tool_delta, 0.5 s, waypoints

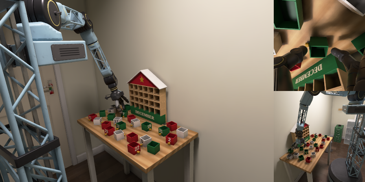R -162 499 1346, 27 96 1, 16 -5 99, 61, tips 0 -43 176, 30 120 161, 0 41 178, -30 125 157. Camera 562, -2 25 97, 100 7 0

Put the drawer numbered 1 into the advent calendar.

R505499519500500500500t500500500i500504496m500499500r500500500
